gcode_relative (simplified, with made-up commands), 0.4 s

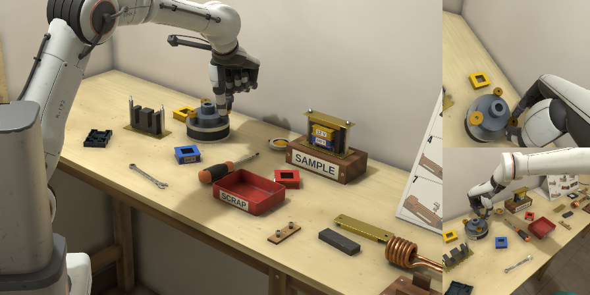R 643 -423 86, 0 -1 -100, 93 -37 0, 7, tips 22 46 176, 22 87 178, 10 61 93, -14 58 83, -30 58 75. Base. Camera -1066 -262 799, 90 -8 -43, -8 -100 1

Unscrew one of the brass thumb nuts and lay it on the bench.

G91 G1 X0.2 Y0.0 Z0.3 A0.0 B0.0 C25.0 S0.0
M100 (middle) 0.1 3.1 -3.8
M100 (ring) -0.5 2.3 -2.7
M100 (little) -0.4 1.1 -2.9
